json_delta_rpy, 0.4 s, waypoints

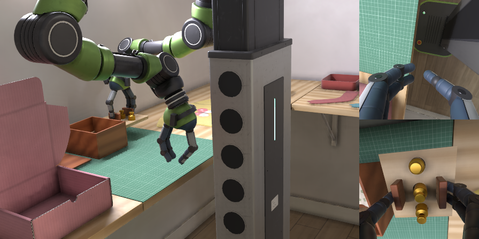R 506 -174 88, 0 6 -100, 0 -100 -6, 82, tips 0 -49 145, 12 50 147, -12 50 147. L 43 136 98, 17 1 -99, -98 -7 -17, 16, tips 0 17 146, 12 -16 147, -12 -16 147. Base. Camera -636 1081 551, 55 -78 -29, -83 -56 -6

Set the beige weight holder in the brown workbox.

{"right": {"position": {"x": -5.1, "y": 33.0, "z": 70.7}, "rotation": {"roll": 0.0, "pitch": 0.1, "yaw": 0.0}, "grip": 0.53, "thumb": {"thumb_x": 0.0, "thumb_y": 27.5, "thumb_z": -3.7}, "index": {"index_x": 0.0, "index_y": -22.9, "index_z": -1.9}, "middle": {"middle_x": 0.0, "middle_y": -23.0, "middle_z": -1.9}}, "left": {"position": {"x": 0.0, "y": 0.1, "z": -0.1}, "thumb": {"thumb_x": 0.0, "thumb_y": -0.1, "thumb_z": 0.0}, "index": {"index_x": 0.0, "index_y": 0.1, "index_z": 0.0}, "middle": {"middle_x": 0.0, "middle_y": 0.1, "middle_z": 0.0}}, "base": {"forward": -0.1, "left": -0.1, "turn_left": 0.0}}
